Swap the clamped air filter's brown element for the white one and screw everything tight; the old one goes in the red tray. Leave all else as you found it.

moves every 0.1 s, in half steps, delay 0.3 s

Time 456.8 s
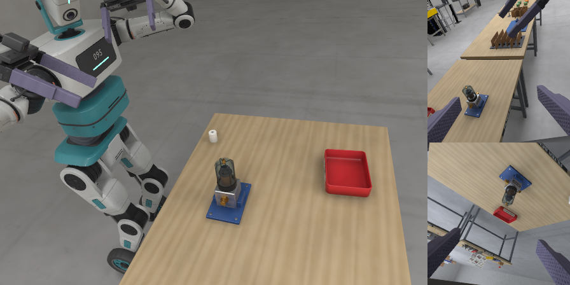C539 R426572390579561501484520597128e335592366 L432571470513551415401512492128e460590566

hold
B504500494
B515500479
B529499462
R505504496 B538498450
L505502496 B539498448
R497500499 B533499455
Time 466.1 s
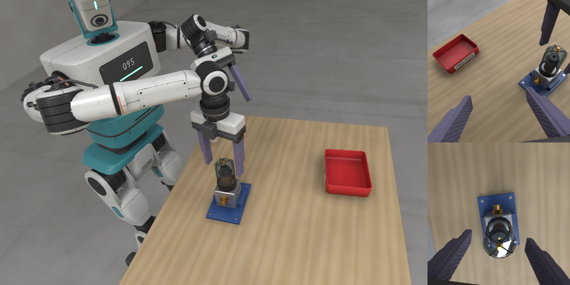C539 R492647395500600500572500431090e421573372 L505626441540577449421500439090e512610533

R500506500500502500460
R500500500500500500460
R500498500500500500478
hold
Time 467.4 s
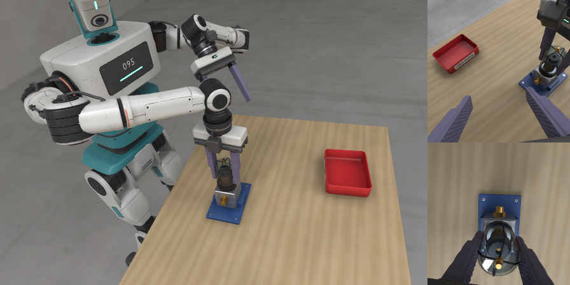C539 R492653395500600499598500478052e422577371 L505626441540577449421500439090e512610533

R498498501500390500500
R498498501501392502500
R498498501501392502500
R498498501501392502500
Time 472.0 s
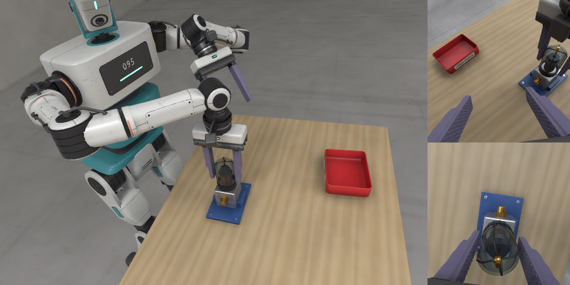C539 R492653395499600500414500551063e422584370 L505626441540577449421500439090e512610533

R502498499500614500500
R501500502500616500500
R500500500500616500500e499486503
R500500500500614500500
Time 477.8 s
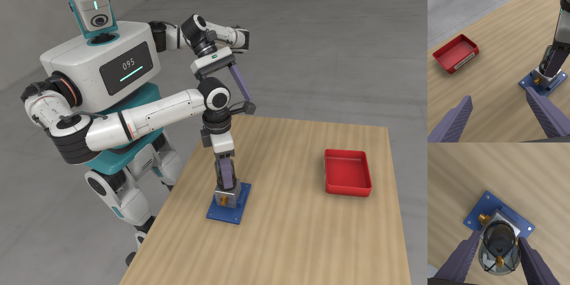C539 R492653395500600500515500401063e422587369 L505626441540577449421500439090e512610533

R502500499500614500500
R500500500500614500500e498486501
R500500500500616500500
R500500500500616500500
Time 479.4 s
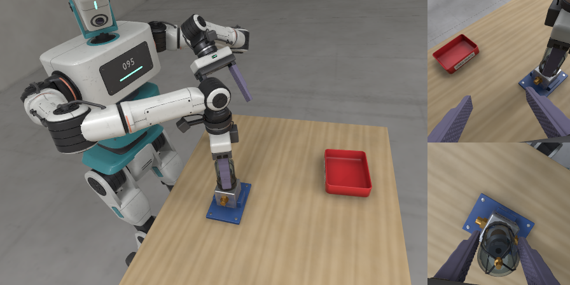C539 R492653395500600500517500598063e421581370 L505626441540577449421500439090e512610533

R500500500500614500500
R500500500500616500500
R500500500500616500500
R500500500500616500500
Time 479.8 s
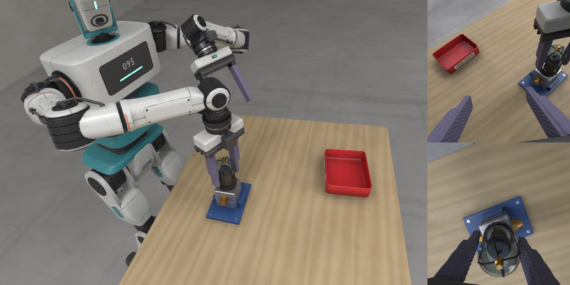C539 R492653395500600500587500549063e421580370 L505626441540577449421500439090e512610533

R500500500500616500500e501482506
R500500500500614500500
R499500503501606502477
R499500503501566502500
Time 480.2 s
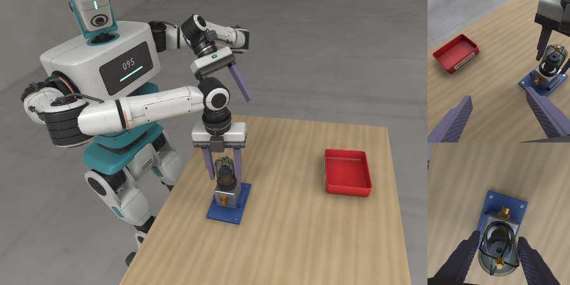C539 R492653395500600500593500462063e421577371 L505626441540577449421500439090e512610533

R500500500500522500500
hold
R498500501
hold
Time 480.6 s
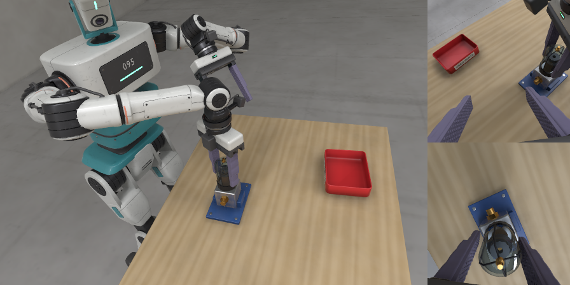C539 R492653395500600500562500421053e422575372 L505626441540577449421500439090e512610533

R498500501500492500500
R498500501500450500500
R498500501500406500500
R498500501500386500500
R498500501500382500500
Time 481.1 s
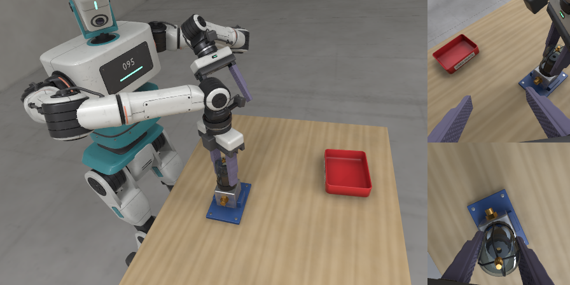C539 R492653395500600500568500426053e422576372 L505626441540577449421500439090e512610533

R498500501500382500500
R498500501500384500500
R498500501500384500500
R498500501500382500500e499504498
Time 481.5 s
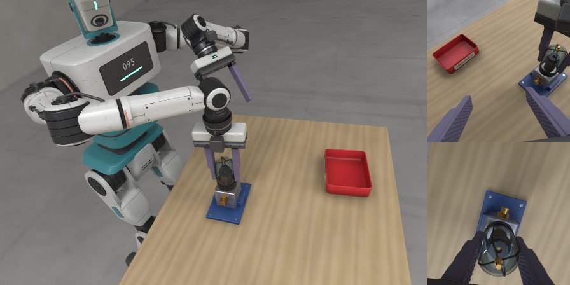C539 R492653395500600500600500502053e421579371 L505626441540577449421500439090e512610533

R498500501500382500500
R498500501500382500500
R498500501500382500500
R498500501500382500500
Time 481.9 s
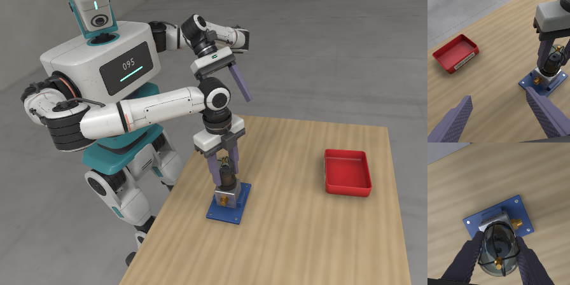C539 R492653395500600500561500579053e421580370 L505626441540577449421500439090e512610533

R498500501500382500500
R498500501500382500500
R498500501500382500500
R498500501500382500500
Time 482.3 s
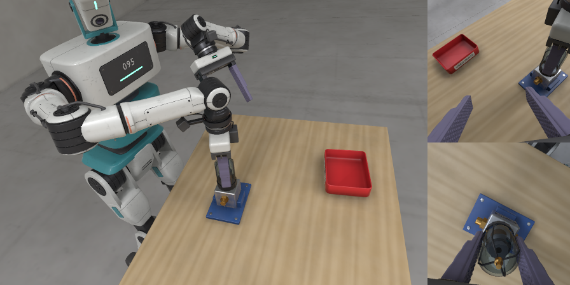C539 R492653395500600500477500597053e422583370 L505626441540577449421500439090e512610533

R498500501500384500500e500500500
R498500501500384500500
R498500501500382500500
R498500501500382500500
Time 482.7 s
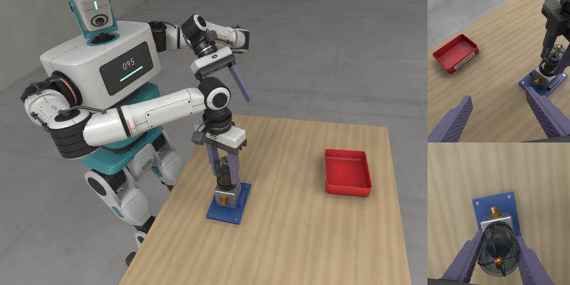C539 R492652395500600500410500543053e422584369 L505626441540577449421500439090e512610533

R498500501500382500500
R498500501500382500500
R498500501500382500500
R498500501500382500500
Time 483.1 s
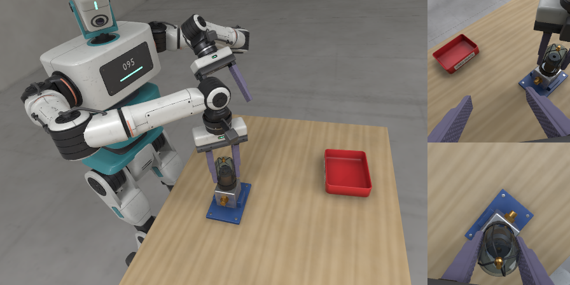C539 R492652395500600500410500457053e422586369 L505626441540577449421500439090e512610533

R498500501500382500500
R498500501500390500500
R498500501500432500500
R498500501500476500500
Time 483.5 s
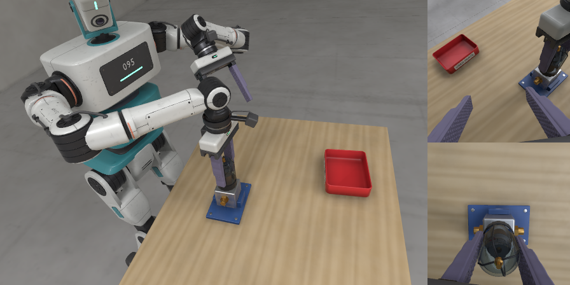C539 R492652395500600500477500403053e422587369 L505626441540577449421500439090e512610533

hold
hold
R498500501500500500510
hold
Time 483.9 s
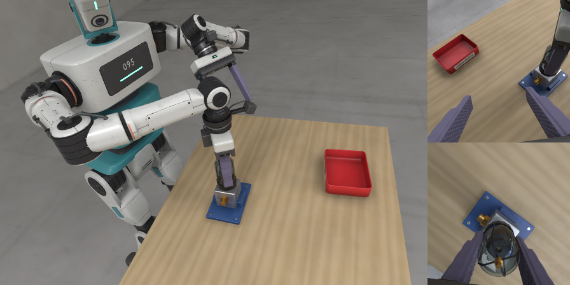C539 R492652395500600500518500402053e422588369 L505626441540577449421500439090e512610533

hold
hold
R500500500500508500500e500494500
R500500500500548500500e501488502
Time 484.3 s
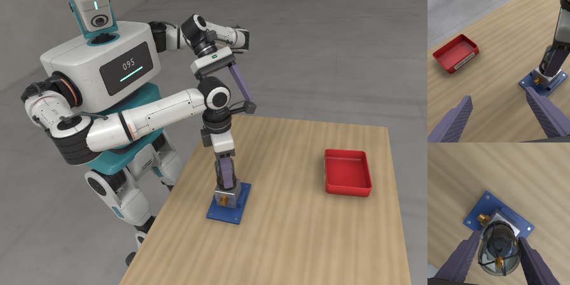C539 R492652395500600500518500402063e422588369 L505626441540577449421500439090e512610533

R500500500500592500500
R500500500500610500500
R500500500500614500500
R500500500500614500500
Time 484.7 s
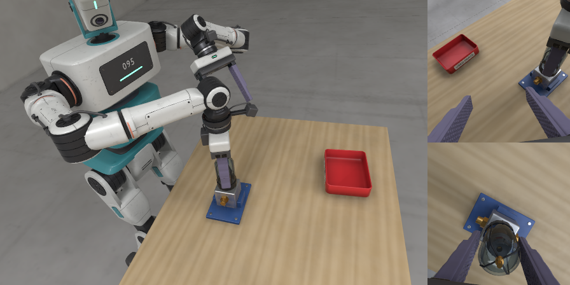C539 R492652395500600500481500402063e422586369 L505626441540577449421500439090e512610533

R500500500500614500500
R500500500500614500500
R500500500500606500477
R500500500500566500500
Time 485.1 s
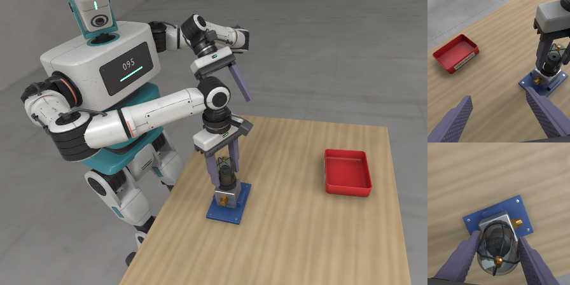C539 R492652395500600500413500452063e422586369 L505626441540577449421500439090e512610533

hold
hold
hold
R498500501500500500500
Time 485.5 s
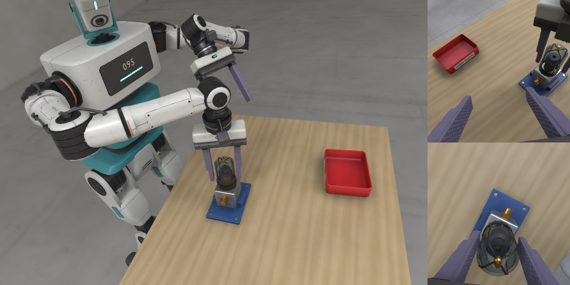C539 R492652395499600500400499501063e422585369 L505626441540577449421500439090e512610533

R498500501500492500500
R498500501500450500500
R498500501500408500500
R498500501500390500500e500498500
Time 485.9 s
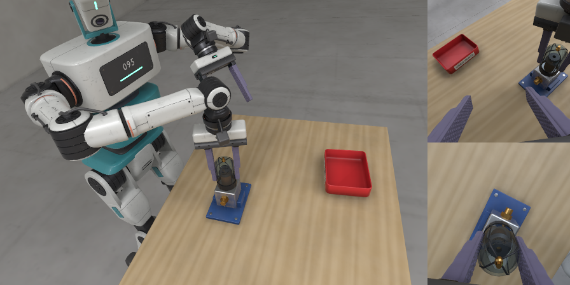C539 R492652395500600500400500498052e422585369 L505626441540577449421500439090e512610533

R500500500500386500500
R500498500500384500500
R500496500500386500500
R500492500500386500500
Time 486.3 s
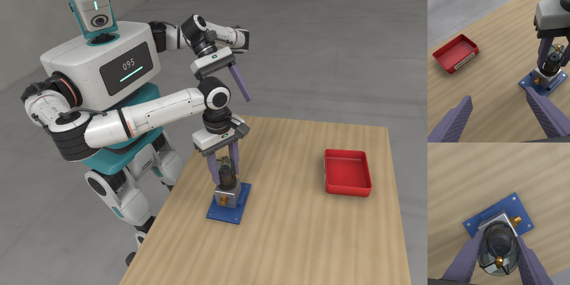C539 R492652395500600500430500428052e422586369 L505626441540577449421500439090e512610533

R500486500500394500500
R500486500500434500500
R500498500500478500500
hold
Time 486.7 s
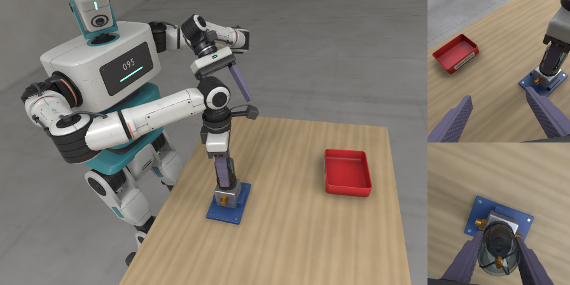C539 R492651395500600500509500400052e422587369 L505626441540577449421500439090e512610533

hold
R500474500
R500446500500504500500
R498422501500524500500
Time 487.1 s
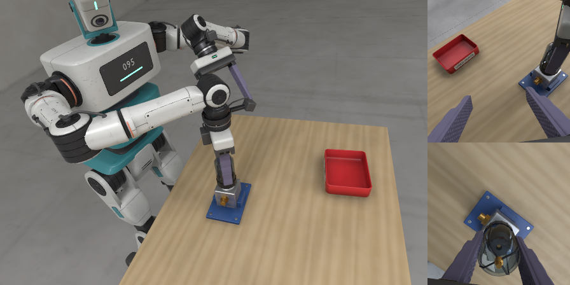C539 R492651395500600500518500402052e422587369 L505626441540577449421500439090e512610533

R498410501500548500500
R497412493500570500500
R490428483501586502500e490454507
R475458463501592502500
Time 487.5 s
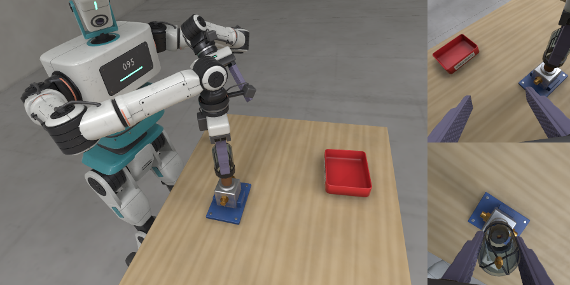C539 R492635395500600500499500400052e422579371 L505626441540577449421500439090e512610533

R461488441500594500500
R455518428500598500500
R453538427500600500500
R456554434500600500500
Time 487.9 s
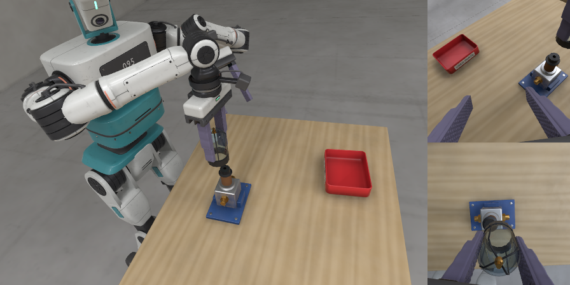C539 R487625387500600500436500424052e416573368 L505626442540577449421500439090e512610533

R460564439500598500500
R463570442501598502500
R465574445501600502500e457524477
R473580457500600500500
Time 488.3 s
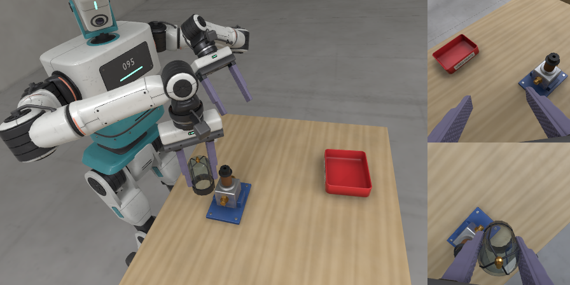C539 R477636372500600500400500490052e403578359 L505626441540577449421500439090e512610533

R481584471499600498500
R491590484498598501500
R498588496500592500500
R500570500500570500500
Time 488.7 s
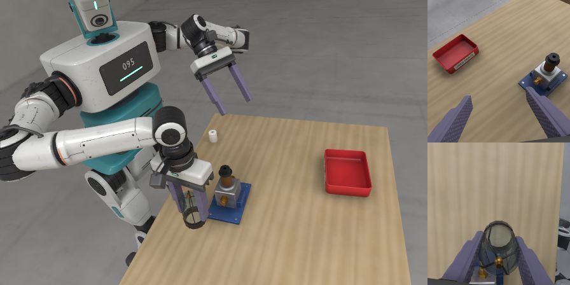C539 R471654362500600500422500563052e396585355 L505626441540577449421500439090e512610533

R500548500499544498500
R500532500499522498500
R500522500500506500524
R500510500
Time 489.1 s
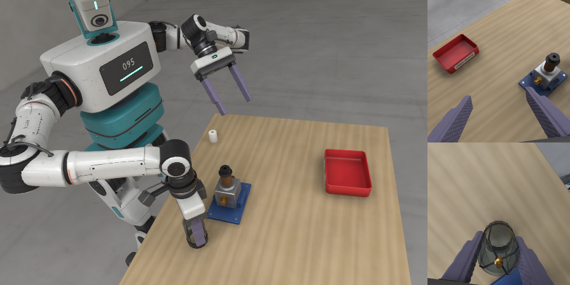C539 R470670362500600500465500594052e397591354 L505626441540577449421500439090e512610533

hold
R500502500
hold
hold
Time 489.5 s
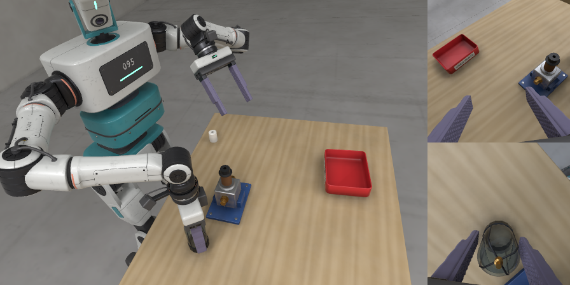C539 R470673362500600500468500595076e397592354 L505626441540577449421500439090e512610533

hold
R501470502500524500500e498480501
R500438500500550500500e494466501
R500412500500570500500e492460501
R500400500500584500500e495456504
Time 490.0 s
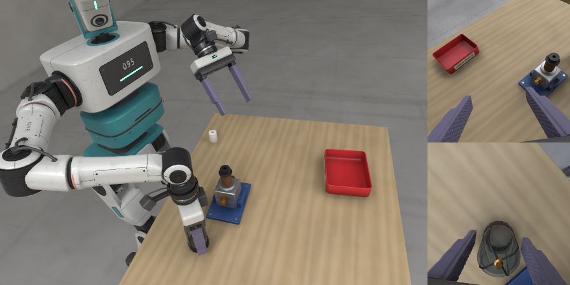C539 R470672362500600500470500596076e397591354 L505626441540577449421500439090e512610533

R503394503500590500500e501452508
R506396508501594502500 L500500500
R517410528501602502500
R530432548500606500500
